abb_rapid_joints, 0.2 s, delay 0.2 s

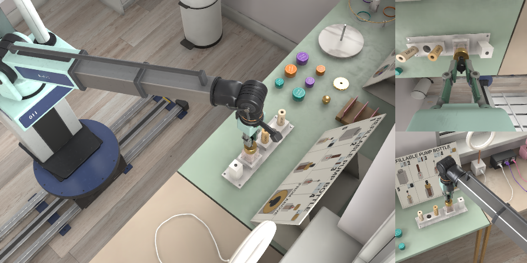R joints -20 99 207 201 0 -99 21, 854 295 933, 0 0 -100, -2 -100 0, 18. Torso joints 534. Base. Camera 1248 -250 2127, -39 33 -86, 75 65 -9
MoveAbsJ [-20.1,99.0,206.8,201.0,0.2,-99.1,21.1], vmax, fine, tool0;
g_MoveTo 17.8;
Set_torso [534.4];
Set_base [0.0,0.0,0.0];

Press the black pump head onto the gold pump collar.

MoveAbsJ [-20.1,98.2,206.1,200.4,0.2,-98.3,21.1], vmax, fine, tool0;
g_MoveTo 8.1;
